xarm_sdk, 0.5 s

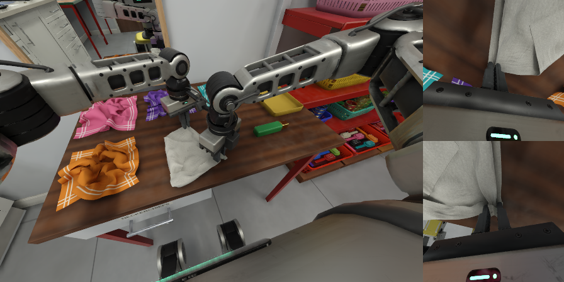R 336 -116 744, 1 0 -100, 54 -84 0, 15. L 499 -43 744, 1 0 -100, -37 93 0, 2. Base. Head -17 50. Camera 113 -23 1099, 61 -19 -77, -30 -96 0
right.set_servo_cartesian([335.7, -115.5, 744.4, 179.8, -0.3, 33.0])
right.set_gripper_position(115)
left.set_servo_cartesian([498.6, -43.5, 743.7, -179.9, 0.4, -158.3])
left.set_gripper_position(18)
base.move(0.0, 0.0, 0.0)
head.move(-17.2, 50.2)

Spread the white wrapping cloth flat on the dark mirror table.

right.set_servo_cartesian([335.6, -116.7, 740.3, 180.0, -0.2, 33.0])
right.set_gripper_position(55)
left.set_servo_cartesian([498.6, -43.4, 741.7, -180.0, 0.3, -158.2])
left.set_gripper_position(0)
